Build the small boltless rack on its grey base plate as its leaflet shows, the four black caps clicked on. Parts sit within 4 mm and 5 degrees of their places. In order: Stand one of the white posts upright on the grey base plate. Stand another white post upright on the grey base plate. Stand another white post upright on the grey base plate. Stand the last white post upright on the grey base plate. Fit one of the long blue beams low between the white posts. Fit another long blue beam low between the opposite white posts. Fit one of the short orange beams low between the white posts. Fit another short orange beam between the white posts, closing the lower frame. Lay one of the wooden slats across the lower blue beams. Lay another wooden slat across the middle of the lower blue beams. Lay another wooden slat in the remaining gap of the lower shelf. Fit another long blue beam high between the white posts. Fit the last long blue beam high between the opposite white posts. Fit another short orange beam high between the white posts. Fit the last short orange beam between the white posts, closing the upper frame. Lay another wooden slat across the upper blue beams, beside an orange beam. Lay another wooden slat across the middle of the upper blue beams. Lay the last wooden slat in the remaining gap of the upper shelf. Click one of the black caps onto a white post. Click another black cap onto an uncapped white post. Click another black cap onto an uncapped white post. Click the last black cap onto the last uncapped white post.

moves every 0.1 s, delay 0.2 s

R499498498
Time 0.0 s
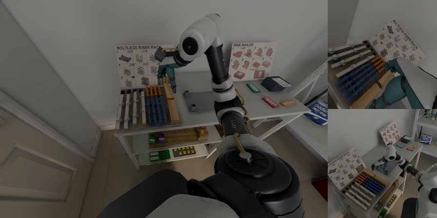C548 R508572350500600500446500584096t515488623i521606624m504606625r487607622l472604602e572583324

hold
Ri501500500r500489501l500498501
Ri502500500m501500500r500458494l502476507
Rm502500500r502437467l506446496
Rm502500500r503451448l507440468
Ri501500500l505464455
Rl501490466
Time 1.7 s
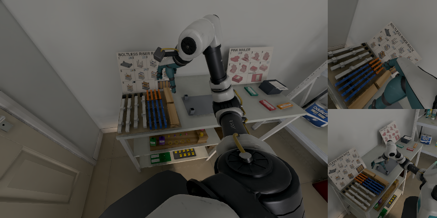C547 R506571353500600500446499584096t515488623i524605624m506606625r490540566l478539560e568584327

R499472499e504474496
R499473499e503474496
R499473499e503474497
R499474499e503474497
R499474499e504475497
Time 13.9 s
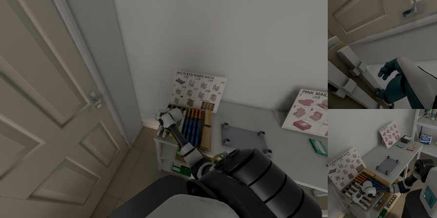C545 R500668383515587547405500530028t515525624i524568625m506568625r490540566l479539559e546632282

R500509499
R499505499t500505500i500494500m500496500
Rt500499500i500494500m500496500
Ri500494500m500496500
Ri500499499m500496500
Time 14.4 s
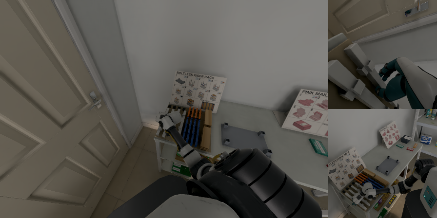C545 R500672383515587548405499530019t515529624i524562626m506563625r490540566l479539559e545632282

Rm500496500
Rm500495500
R501499499t501506499i499497500m500499499
R501491499t502515496i499493498m500496497r500501498l500500498
R501481499t503523493i498489497m500492496r500500497
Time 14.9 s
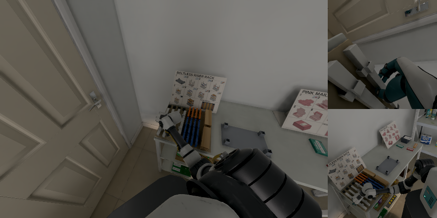C545 R500672383515587548405500530018t514527624i524560625m506559626r490540566l479539559e545632282

R501469500498500501500t501516496i499492498m500493497r500500497l501500497
R503462499494499503500t501514496r500500497
R506462499489498505500t501516495i498491497m499491496r500500497l501501498
R509465499485497506500t502519494i498490496m499490495r500500497l500500498
R511469498483497506500t502521493i498489496m499489495r500500497l500500498
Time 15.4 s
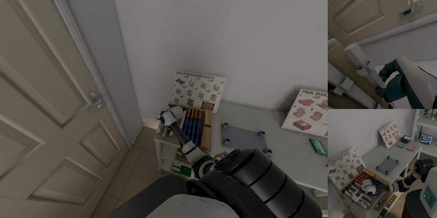C545 R501660383512590541404499529015t515529624i524559626m507560625r490540561l479540556e551630287

R512471497482497507500l500500498
R511473495481497507500r500501497l500501498
R511473494481497507500l500501498
R511473493482497506500
R512472492483497506500r499501499l500501499
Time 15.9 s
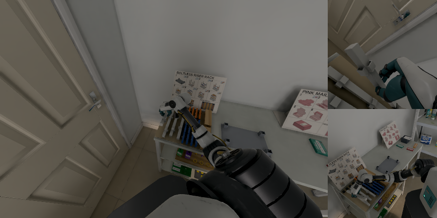C545 R506648380500599513403497525015t515530624i524559625m507559625r491541557l479540552e563619301

R513472491483498506500
R514471490482498507500
R515469489481498507500r500502499
R516468488481497507500
R516468486481497507500
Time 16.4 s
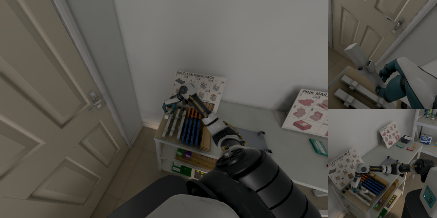C545 R513634375489598481403493522015t515530624i524559625m507559625r490543556l478541551e573607309

R515469486482498508500
R514471487483498507500
R513475488486498506500
R508483492491499504500
hold
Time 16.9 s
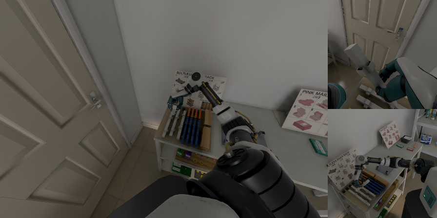C545 R519622369481588457403489521015t515530624i524559625m507559625r490543556l478541551e580596313

hold
hold
hold
hold
R499499498
hold
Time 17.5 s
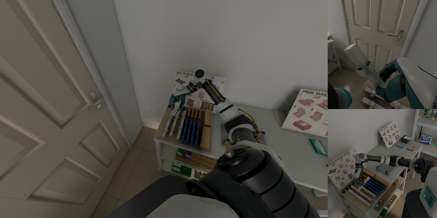C545 R520620368479586454403488522015t514530624i524559625m507559625r490543556l478541551e582595314

hold
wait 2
B499498500
B497494500
B494490500
B491486500
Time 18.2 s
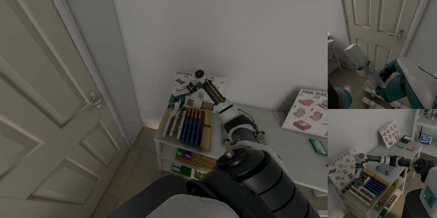C545 R520620368479586454403488522015t514530624i524559625m507559625r490543556l478541551e582595314

B488482501
B486478501
B484475501
B482472500
B480469500
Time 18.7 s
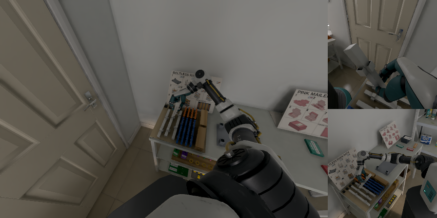C545 R520620368479586454403488522015t514530624i524559625m507559625r490543556l478541551e582595314

R500498498 B479467501
B478465501
B476463501
B476462501
B475461501
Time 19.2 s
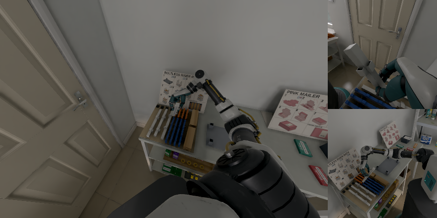C545 R520620368479586454403488522015t514530624i524559625m507559625r490543556l478541551e580595313

B476462501
B475462501
B477463501
B477464500
B478465500
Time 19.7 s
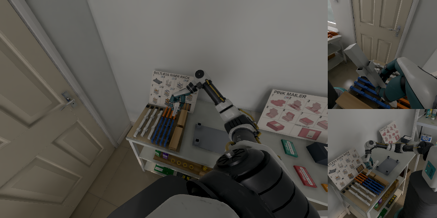C545 R520620368479586454403488522015t514530624i524559625m507559625r490543556l478541551e579595313

B479468501
B481470501
B484474501
B486477500
B488481500
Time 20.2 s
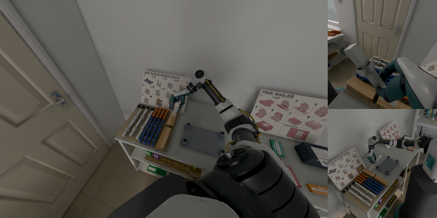C545 R519620367479586454403488522015t514530624i524559625m507559625r490543556l478541551e579595313

B490484500
Rt501521493i499491496m499489494 B492488501
B495492501
hold
hold
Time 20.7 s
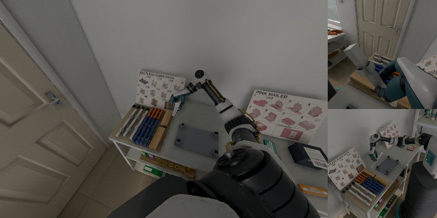C545 R519620367479586454403488522014t514529624i524559625m506559625r490543556l478541551e581595313

hold
R503498496495500502500
R510498491490500504500
R516498487486499505500
R517498484484499506500
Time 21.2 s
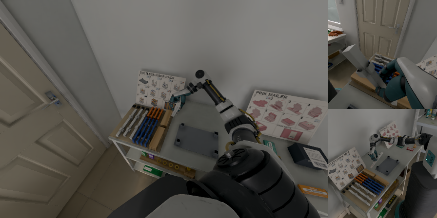C545 R522620365477582447403487523014t514529624i524559625m506559625r490543556l478541551e583594313

R517498483482499507500
R517498482481499507500
R517499481481499507500t503521493i498492498
R518499481481500508500
R518501481481500508500
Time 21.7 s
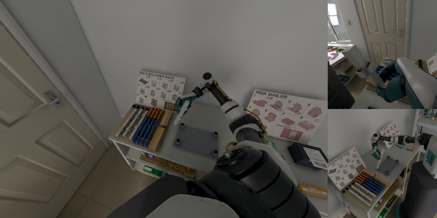C545 R529619358470562428405484525015t514530624i524559625m506559625r490543556l478541551e586593312

R517503481482500508500
R514509481483499507500
R510514483485499506500
R502520486490499505500
R496522490495500503500t503521493i499491496
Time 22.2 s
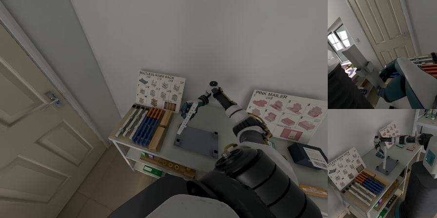C545 R537623349464533413407480530015t514530624i524559625m506559625r490543556l478541551e588595309

R494515494
R497506497
R499499499
hold
hold
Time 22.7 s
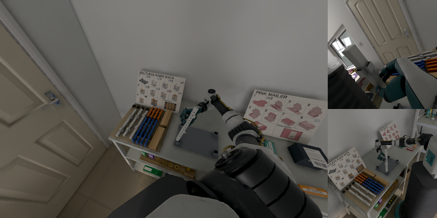C545 R536628347464530412407479531015t514529624i524559625m506559624r490543556l478541551e585599307

hold
hold
R500497499
hold
hold
hold
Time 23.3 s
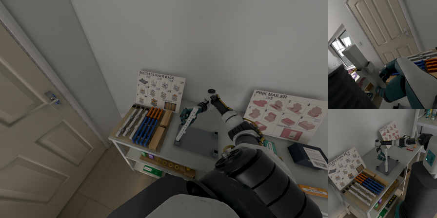C545 R536628347464530412407479531015t514529624i524559625m506559624r490543556l478541551e585599308

hold
R497498498499500498500
R496498497498500498500
R496500497498500498500
R498502498
R499503499
R500503499
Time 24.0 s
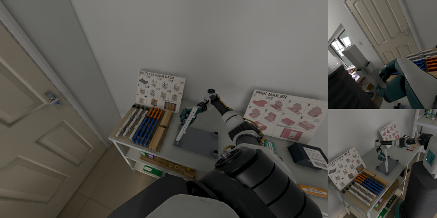C545 R535628346464529411407482531015t514529624i524559625m506559624r490543556l478541551e585599307

R502501500
R503500501
R504498501
R502498500501500498500
R500498498502501497500
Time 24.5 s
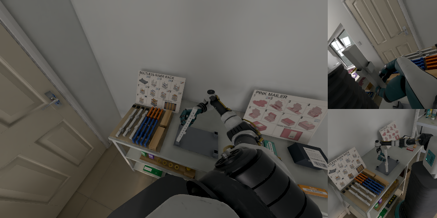C545 R536630347464529411407482531015t514529624i524559625m506559624r490543556l478541551e584600308

R496498497502501496500
R494498495502501496500
R493498495502500495500
R493498495502501495500
R493498496502501495500
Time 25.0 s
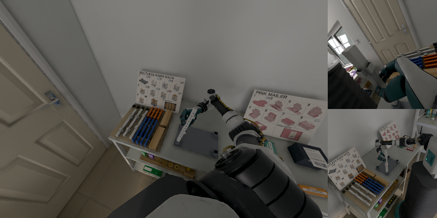C545 R535630347465533412406485532014t514529624i524559625m506559624r490543556l478541551e587598306

R493498496502501496500
R494499496502500496500
R494499496502500496500t504522493i498492498m499489495
R493498496502500496500
R493499496502500496500
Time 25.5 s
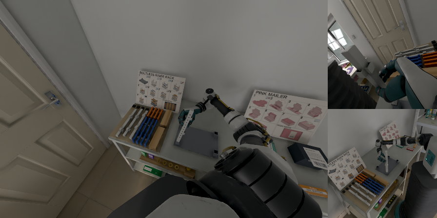C545 R532631345467539414406492532015t514529624i524559625m506559625r490543556l478541551e589597305

R493499496502500496500
R494500496502501496500
R494500496502501496500
R494501496502500496500
R494500496502500496500
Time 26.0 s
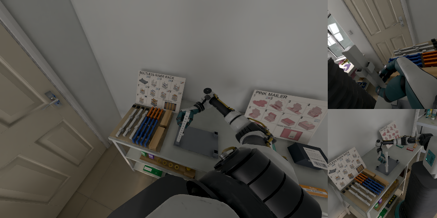C545 R530631344469544415406497533015t514530624i524559625m506559625r490543556l478541551e592596304

R493501497502500497500
R494501497502500497500
R494502497501500497500
R495502497501500496500
R496503497
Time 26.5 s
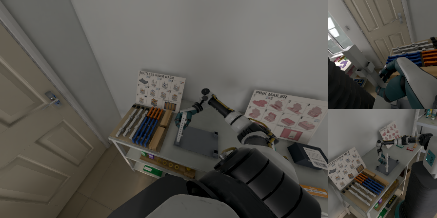C545 R527633343472547417405500532015t514530624i524559625m506559625r490543556l478541551e592596303

R497504498
R499504498
R499505499
R499505499
R499504499
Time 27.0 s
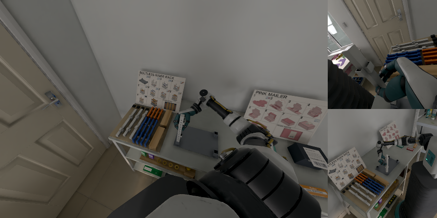C545 R526635342473549417405502532015t514530624i524559625m506559625r490543556l478541551e591598302

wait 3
Rt502512496i499495498m500494497
R499499498t500501500i500499500m500499500
Rt500498500i500502500m500502500
R500498499t500497500i500504500m500504500
R502495505t500495500i500509500m500508500r500499502l500499502
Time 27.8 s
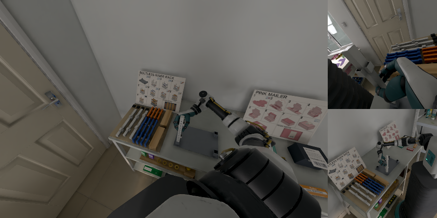C545 R526637342473549417405502532018t514528624i524560626m506561625r490543556l478541551e590599302

R504491513r500498504
R502487520502500499500t501499500r500497505l501498505
R498485522504500498500t501501500i500501500r500499505l501499503
R489486519509499495500r500500504
R480490513512498493500r500501503l500500502
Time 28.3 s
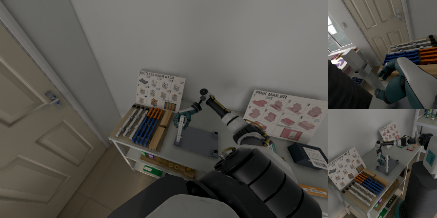C545 R527634347473550418405503532030t515524624i524569626m506568625r490541561l479540555e587599306

R473493507515497492500r500500502
R470495502516498492500r500500502l500500502
R468495497517498492500l500500502
R466496493518498492500r500499501
R466497489519498492500r500499501
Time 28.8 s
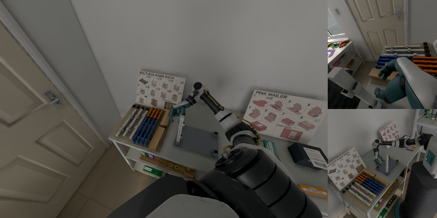C545 R518631353482569430405507531029t515525624i524569626m506568625r490541565l478539558e582602308

R466498486519499493500l501500501
R468497483520500494500
R470497481520501495500
R472497479520501496500
R474497477520501497500
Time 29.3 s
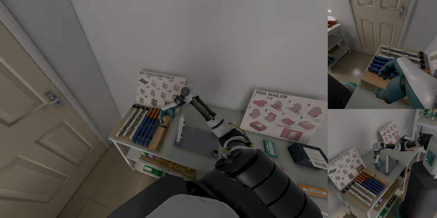C545 R502631347493590457405508532029t515525624i524569626m506568625r490540566l479539560e575612303

R479496478518502499500
R483496481515503500500
R490497488510502500500
hold
R499499499
